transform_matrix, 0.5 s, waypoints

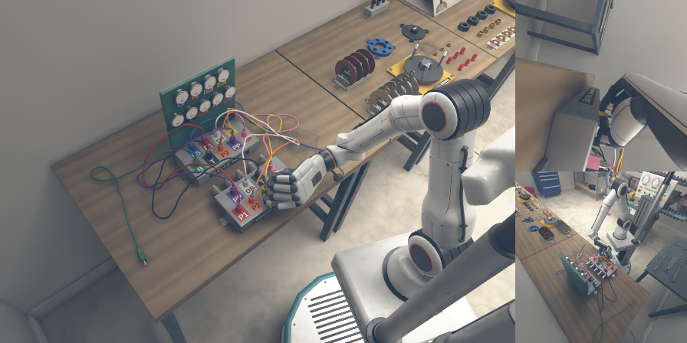R 408 328 64, 40 84 -36, -87 47 13, 0, tips 14 52 154, 27 81 158, 9 64 89, -14 61 79, -31 60 72. Base. Camera -175 574 1059, 54 -21 -82, -30 -95 5
matrix: -0.282 -0.872 0.400 0.408 -0.263 0.471 0.842 0.328 -0.923 0.132 -0.362 0.064; gripper: 0.000; thumb: 0.014 0.052 0.154; index: 0.027 0.081 0.158; middle: 0.009 0.064 0.089; ring: -0.014 0.061 0.079; little: -0.031 0.060 0.072
base: 0.000 0.000 0.000

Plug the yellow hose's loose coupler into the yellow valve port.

matrix: -0.287 -0.871 0.398 0.408 -0.267 0.472 0.840 0.328 -0.920 0.135 -0.368 0.056; thumb: 0.023 0.070 0.145; index: 0.029 0.062 0.146; middle: 0.009 0.064 0.088
